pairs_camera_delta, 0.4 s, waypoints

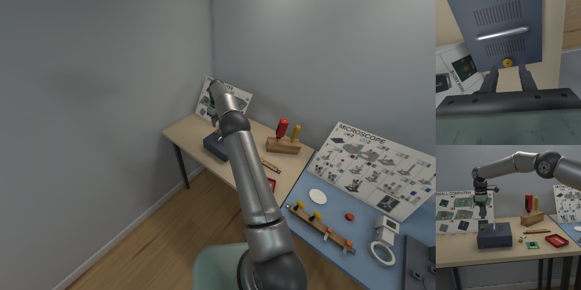R -4 -129 921, 0 70 72, -75 47 -46, 37. Head -5 46. Camera 740, 0 -70 -72

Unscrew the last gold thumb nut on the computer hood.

position x=-9 y=+8 z=+30 rotation rx=+0.1 ry=+3.0 rz=+3.2
